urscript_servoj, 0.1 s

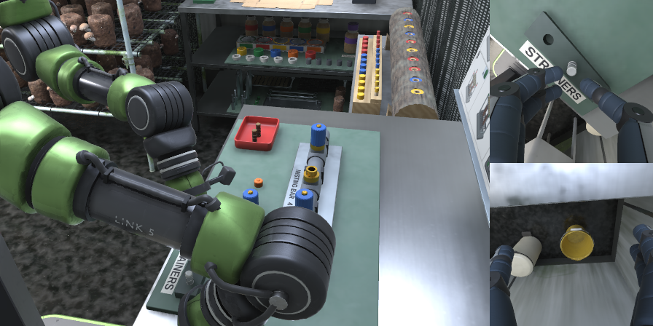R joints 5 45 31 -3 -116 -5, 624 -271 88, 0 0 -100, 100 0 0, 126, tips 0 -75 146, 12 74 147, -12 74 147. L joints -30 10 85 13 -60 158, 507 -44 70, -4 4 -100, 66 -75 -5, 19, tips 0 18 146, 12 -17 147, -12 -17 147. Torso joints 829. Base. Camera 728 -549 617, -20 79 -58, 98 21 -4
servoj([0.0810, 0.7806, 0.5484, -0.0579, -2.0246, -0.0875]) # right
rq_move(0) # right
set_thumb([0.000, -0.075, 0.146]) # right
set_index([0.012, 0.074, 0.147]) # right
set_middle([-0.012, 0.074, 0.147]) # right
servoj([-0.5187, 0.1665, 1.4864, 0.2287, -1.0434, 2.7561]) # left
rq_move(217) # left
set_thumb([0.000, 0.018, 0.146]) # left
set_index([0.012, -0.017, 0.147]) # left
set_middle([-0.012, -0.017, 0.147]) # left
set_torso([0.829])
set_base([0.000, 0.000, 0.0000])

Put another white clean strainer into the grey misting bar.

servoj([-0.5186, 0.1671, 1.4375, 0.2358, -0.9955, 2.7426]) # left
set_thumb([0.000, 0.018, 0.145]) # left
set_middle([-0.012, -0.017, 0.146]) # left
set_base([0.000, 0.000, 0.0001])
